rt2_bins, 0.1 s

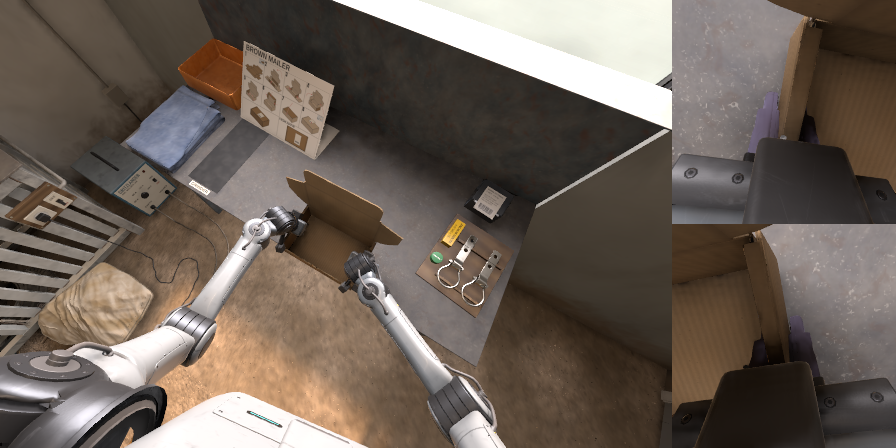R 437 -8 835, 34 -7 -94, -19 -98 0, 13. L 491 257 834, 33 -7 -94, -19 -98 0, 13. Base. Camera 213 19 1730, 34 12 -93, 34 -94 0

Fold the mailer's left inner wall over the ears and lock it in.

0 139 118 128 128 128 128 244 140 118 128 128 128 128 243 128 128 128
